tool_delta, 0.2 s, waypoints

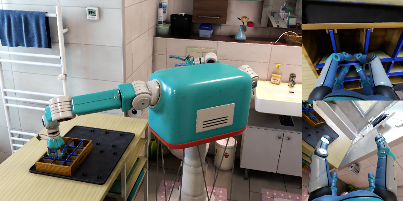R 140 554 1821, -93 30 20, 21 -1 98, 126, tips 0 -73 123, 72 0 123, 0 72 123, -72 0 123. L -456 907 1431, 5 99 10, -53 -6 85, 12, tips 0 14 122, 12 0 121, 0 -12 121, -10 0 121. Base. Camera 1754, 1 38 92, 100 -1 0

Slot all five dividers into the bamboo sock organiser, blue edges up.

R500500500 L500500497500500500509t500502501i509500503m500492503r489500503
